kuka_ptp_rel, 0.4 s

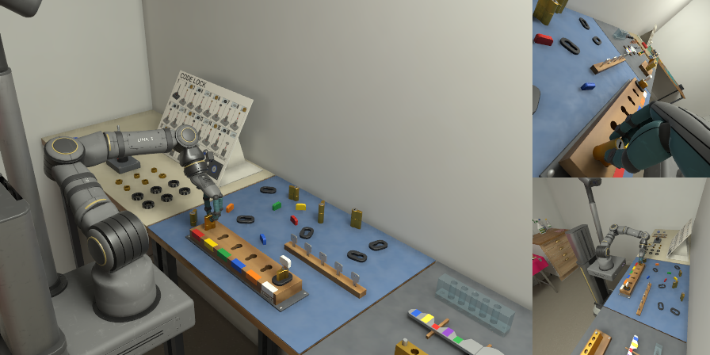R joints 82 -68 90 110 29 81 83, 370 105 73, -7 -4 -100, 1 -100 4, 10, tips 13 27 105, 19 50 106, 4 49 106. Torso joints 513. Base. Camera -308 -900 823, 58 67 -47, 76 -65 1

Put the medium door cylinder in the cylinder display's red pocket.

PTP_REL {A1 0.09, A2 -0.55, A3 1.10, A4 0.43, A5 0.80, A6 -0.85, A7 0.45}
GRIP(0.0)
